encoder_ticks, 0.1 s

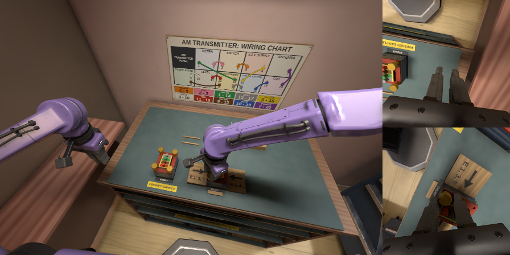R joints 130 14 47 117 -45 -58 148, 388 -43 121, 0 0 -100, 83 56 0, 30. L joints 135 90 53 131 -44 -119 76, 370 340 202, 0 0 -100, 10 100 0, 17. Torso joints 763. Base. Head 5 48. Camera 129 7 663, 67 6 -74, 9 -100 0
3531,2208,2585,3380,1533,1386,3737,30,3589,3070,2655,3534,1548,696,2910,17,763,0,0,2048,2106,2593

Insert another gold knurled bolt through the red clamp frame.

3485,2279,2620,3328,1560,1300,3562,30,3588,3067,2654,3533,1548,699,2909,17,763,0,0,2048,2106,2593
